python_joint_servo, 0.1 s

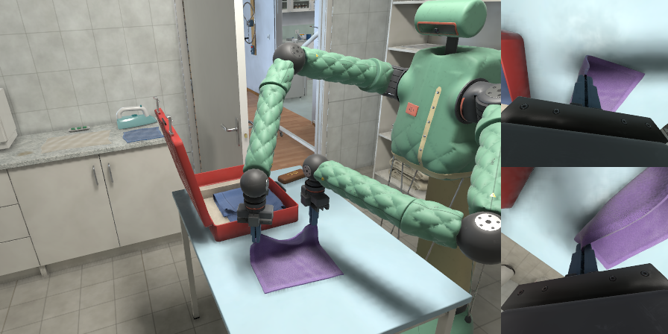R joints 109 -1 -143 76 -51 51 173, 868 75 102, 0 -4 -100, -87 50 -2, 3. L joints 67 39 -80 116 72 -91 76, 652 74 110, -1 -4 -100, 0 100 -4, 2. Torso joints 726. Base. Camera 1218 1010 808, -31 -86 -41, -93 36 -4
right.servo_j([1.909, -0.018, -2.489, 1.329, -0.888, 0.889, 3.022])
right.gripper.move(0.003)
left.servo_j([1.171, 0.680, -1.402, 2.032, 1.261, -1.590, 1.319])
left.gripper.move(0.002)
torso.move(0.726)
base.move(0.000, 0.000, 0.000)

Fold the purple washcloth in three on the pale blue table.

right.servo_j([1.895, 0.008, -2.494, 1.344, -0.898, 0.852, 3.011])
right.gripper.move(0.000)
left.servo_j([1.165, 0.648, -1.420, 2.015, 1.233, -1.602, 1.336])
left.gripper.move(0.000)
